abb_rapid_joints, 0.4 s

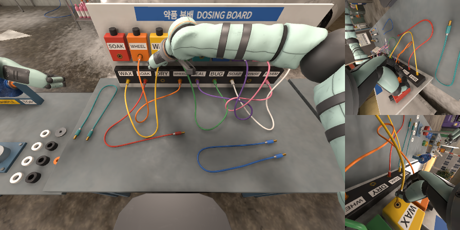R joints 105 39 -81 90 81 -50 -21, 610 49 1040, 80 -6 -60, -13 95 -27, 5, tips 16 36 103, 15 54 93, 3 53 107. L joints 16 80 19 116 128 -80 -72, 474 348 1075, 81 1 -59, 19 94 27, 0, tips 15 -31 91, 15 -47 92, 5 -37 63. Torso joints 216. Base. Head 0 45. Camera 156 2 1328, 58 0 -81, 0 -100 0
T_ROB_R: MoveAbsJ [104.7,39.5,-81.4,90.4,81.0,-49.8,-21.4], vmax, fine, tool0;
T_ROB_R: g_MoveTo 5.2;
T_ROB_R: Set_thumb [15.7,35.6,103.1];
T_ROB_R: Set_index [15.1,54.0,93.2];
T_ROB_R: Set_middle [3.0,52.6,106.5];
T_ROB_L: MoveAbsJ [16.0,80.2,18.8,116.1,128.3,-80.5,-72.4], vmax, fine, tool0;
T_ROB_L: g_MoveTo 0.0;
T_ROB_L: Set_thumb [14.8,-31.0,90.6];
T_ROB_L: Set_index [15.4,-47.4,91.9];
T_ROB_L: Set_middle [5.3,-36.6,62.9];
Set_torso [215.6];
Set_base [0.0,0.0,0.0];
Set_head [0.0,45.0];

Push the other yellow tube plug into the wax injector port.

T_ROB_R: MoveAbsJ [103.2,40.6,-80.3,88.6,84.6,-46.0,-32.9], vmax, fine, tool0;
T_ROB_R: g_MoveTo 0.0;
T_ROB_R: Set_thumb [17.7,62.9,86.4];
T_ROB_R: Set_index [15.4,46.8,91.3];
T_ROB_R: Set_middle [3.2,43.1,102.5];
T_ROB_L: MoveAbsJ [15.9,80.1,18.9,116.1,128.3,-80.5,-72.5], vmax, fine, tool0;
T_ROB_L: Set_thumb [14.5,-30.5,90.0];
T_ROB_L: Set_index [14.8,-47.7,91.7];
T_ROB_L: Set_middle [4.4,-36.7,62.5];
Set_base [0.0,0.1,0.0];
